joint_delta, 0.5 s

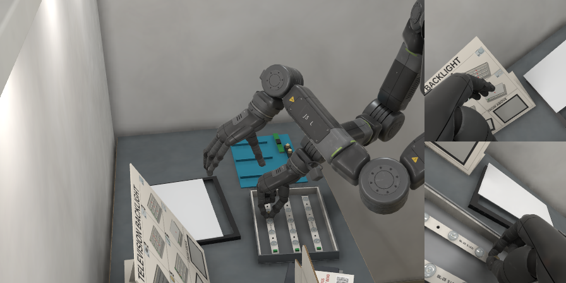R joints 15 13 -41 100 -11 -72 49, 453 -75 819, 11 0 -99, 99 -7 11, 0, tips 17 44 121, 17 56 125, 7 45 62, -10 43 55, -22 42 50. L joints 58 15 -47 94 25 -97 47, 551 65 1054, 0 0 -100, -100 0 0, 96, tips 15 12 123, 21 -106 124, 4 -106 125, -13 -107 122, -28 -104 102. Torso joints 383. Base. Camera 685 1439 1827, -5 -89 -46, -99 9 -5

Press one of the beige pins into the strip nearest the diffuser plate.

R491502497473500514503500t505535476i509457470m500500500r500500500l500500500 L501499500497500501499500 B500500500
